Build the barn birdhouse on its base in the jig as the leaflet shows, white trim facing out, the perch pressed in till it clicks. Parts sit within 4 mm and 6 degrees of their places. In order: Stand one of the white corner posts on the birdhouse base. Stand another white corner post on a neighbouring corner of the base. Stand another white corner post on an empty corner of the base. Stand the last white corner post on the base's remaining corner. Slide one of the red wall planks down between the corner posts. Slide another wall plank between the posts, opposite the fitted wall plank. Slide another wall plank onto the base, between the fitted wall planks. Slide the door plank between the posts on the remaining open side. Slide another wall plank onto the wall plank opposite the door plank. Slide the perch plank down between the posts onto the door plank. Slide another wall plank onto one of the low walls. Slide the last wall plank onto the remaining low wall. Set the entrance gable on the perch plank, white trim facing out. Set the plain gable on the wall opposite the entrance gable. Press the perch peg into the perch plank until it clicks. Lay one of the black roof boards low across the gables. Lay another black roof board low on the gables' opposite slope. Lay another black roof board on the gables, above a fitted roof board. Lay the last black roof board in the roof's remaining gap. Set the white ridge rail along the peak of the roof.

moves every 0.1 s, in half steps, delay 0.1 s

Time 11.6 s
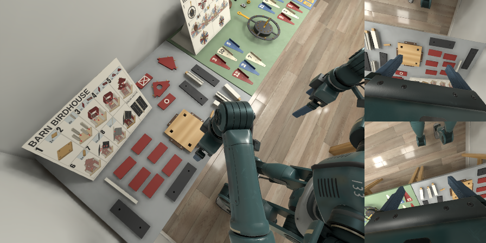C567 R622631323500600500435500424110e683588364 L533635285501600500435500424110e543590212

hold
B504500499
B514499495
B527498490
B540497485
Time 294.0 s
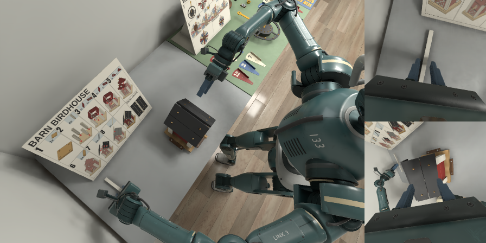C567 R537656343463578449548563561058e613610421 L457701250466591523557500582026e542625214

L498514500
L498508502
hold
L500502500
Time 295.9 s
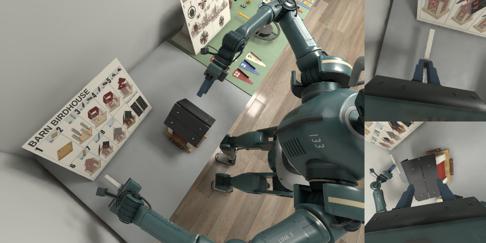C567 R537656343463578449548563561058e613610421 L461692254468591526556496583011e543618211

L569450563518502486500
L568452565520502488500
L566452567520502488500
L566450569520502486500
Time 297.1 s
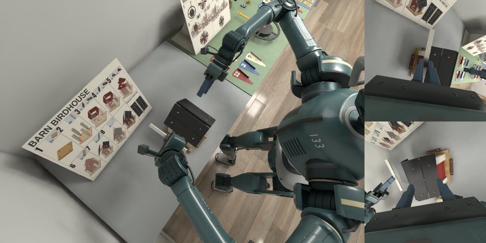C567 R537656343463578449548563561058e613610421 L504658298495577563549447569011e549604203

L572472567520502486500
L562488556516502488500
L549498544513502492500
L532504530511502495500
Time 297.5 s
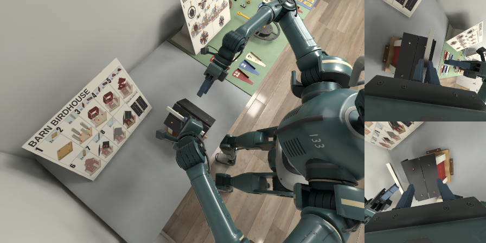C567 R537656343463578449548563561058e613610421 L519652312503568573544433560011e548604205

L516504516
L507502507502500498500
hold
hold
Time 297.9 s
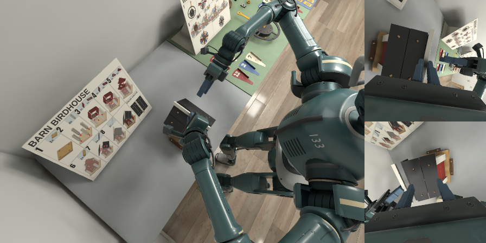C567 R537656343463578449548563561058e613610421 L524652317505564576543429557011e547605206

hold
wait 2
L500502502e502488502
L501504504498500502500e499488508
L505508507
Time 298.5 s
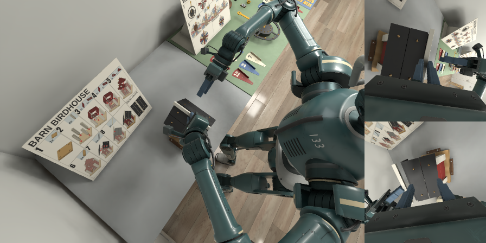C567 R537655343463578449548563561058e613610421 L524653317505564576542429556011e548604207

L507510507
L505508507498500500500
L503506504
L503506504
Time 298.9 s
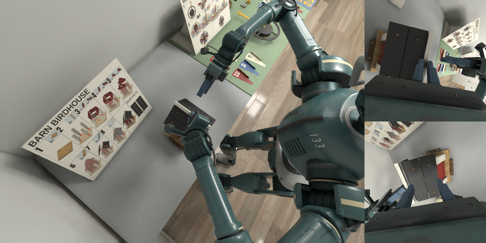C567 R537656343463578449548563561058e613610421 L525654318505565575543430558011e547603208

L504506502
L502506502
hold
L500504500
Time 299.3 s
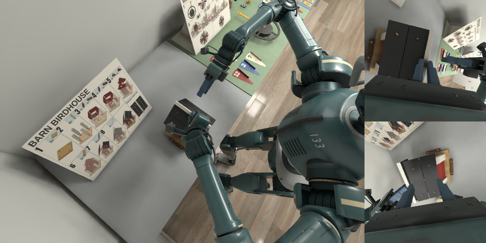C567 R537656343463578449548563561058e613610421 L525656319505566575543431558011e547603209

L500504500
hold
hold
hold
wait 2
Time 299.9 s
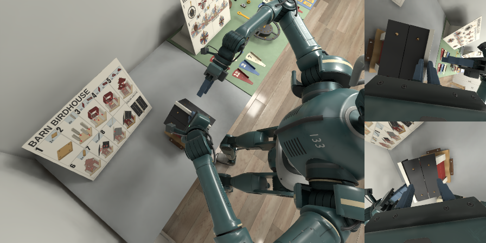C567 R537656343463578449548563561058e613610421 L526656319505565575543430558011e547604209

hold
hold
L500502500500498500510
L500502500500498500508
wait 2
L500492496500500500531
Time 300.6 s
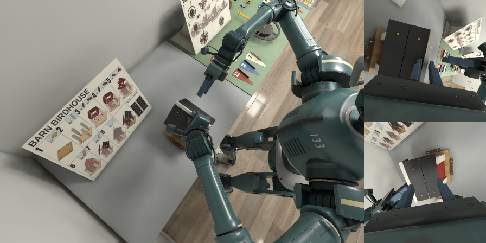C567 R537656343463578449548563561058e613610421 L526656319504565576542430558019e547603209

L500482484
L498464469
L498442455
L498436455
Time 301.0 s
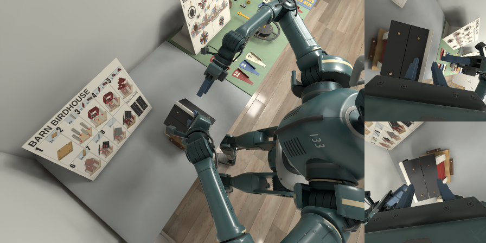C567 R537656343463578449548563561058e613610421 L525652316504565576542430558038e549602205

L498448466
L499466480
L498478488
L499490494
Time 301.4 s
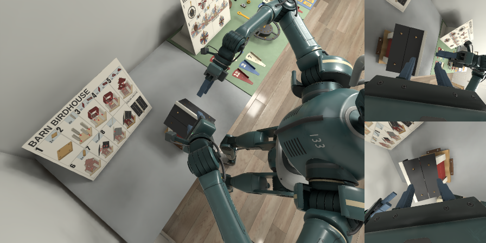C567 R537656343463578449548563561058e613610421 L525641308504565576543430558050e553600199

hold
L500500500
hold
hold
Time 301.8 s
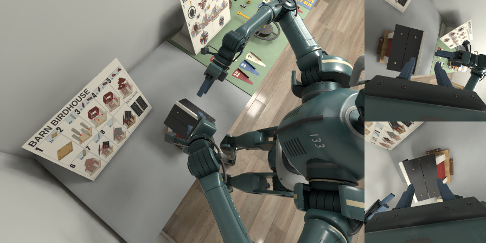C567 R537656343463578449548563561058e613610421 L525639307504565576542430558050e554600198

hold
hold
hold
hold
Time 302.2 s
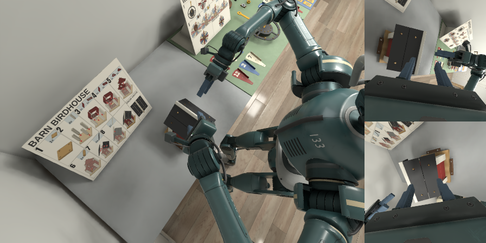C567 R537656343463578449548563561058e613610421 L525639307504565576542430558050e554600198

hold
hold
hold
hold
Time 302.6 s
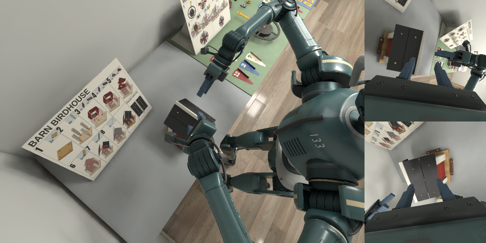C567 R537656343463578449548563561058e613610421 L525639307504565576542430558050e554600198

done
